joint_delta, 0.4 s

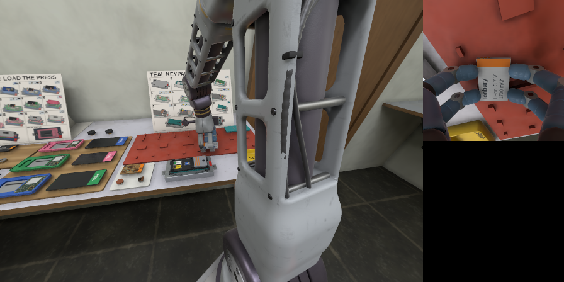R joints 21 9 121 -12 52 34, 687 -183 13, -8 -14 -99, 68 -73 5, 35, tips 18 -25 131, 18 26 131, -18 26 131, -18 -25 130. Torso joints 157. Base. Head -41 34. Camera 313 132 368, 63 -54 -56, -66 -76 0

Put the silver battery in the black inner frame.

R500498498501505499486t500507497i500488495m500490495r500510495 B500500500
